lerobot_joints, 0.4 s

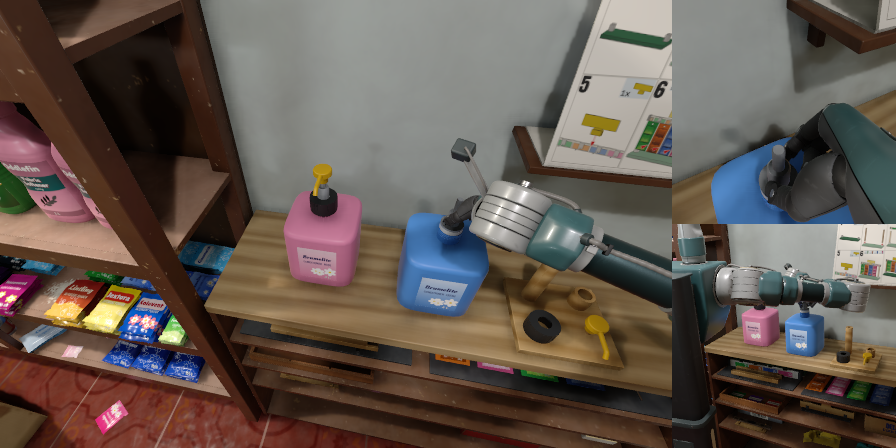R joints 68 63 -73 121 32 -80 126, 580 -223 227, 47 32 -82, 57 -82 0, 9, tips 15 29 124, 15 62 125, 7 45 63, -10 42 56, -22 41 51. Torso joints 777. Base. Camera 134 -4 651, 71 1 -71, 1 -100 0
{"j1.pos": 68.2, "j2.pos": 62.6, "j3.pos": -73.2, "j4.pos": 120.5, "j5.pos": 32.5, "j6.pos": -80.3, "j7.pos": 126.5, "grip.pos": 10, "thumb_x.pos": 15.3, "thumb_y.pos": 29.2, "thumb_z.pos": 124.0, "index_x.pos": 15.3, "index_y.pos": 62.1, "index_z.pos": 125.3, "middle_x.pos": 6.7, "middle_y.pos": 45.1, "middle_z.pos": 63.2, "ring_x.pos": -9.8, "ring_y.pos": 42.2, "ring_z.pos": 56.0, "little_x.pos": -21.7, "little_y.pos": 41.5, "little_z.pos": 50.9, "t1.pos": 776.9, "forward.pos": 0.0, "left.pos": 0.0, "turn_left.pos": 0.0}

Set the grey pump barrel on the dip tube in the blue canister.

{"j1.pos": 69.0, "j2.pos": 62.6, "j3.pos": -72.6, "j4.pos": 120.7, "j5.pos": 33.6, "j6.pos": -81.0, "j7.pos": 125.8, "grip.pos": 14, "thumb_x.pos": 15.4, "thumb_y.pos": 25.9, "thumb_z.pos": 123.9, "index_x.pos": 15.1, "index_y.pos": 65.4, "index_z.pos": 125.4, "middle_x.pos": 6.7, "middle_y.pos": 44.9, "middle_z.pos": 63.3, "ring_x.pos": -10.6, "ring_y.pos": 43.0, "ring_z.pos": 55.2, "little_x.pos": -21.4, "little_y.pos": 41.5, "little_z.pos": 50.8, "t1.pos": 776.8, "forward.pos": -0.1, "left.pos": -0.1, "turn_left.pos": 0.0}
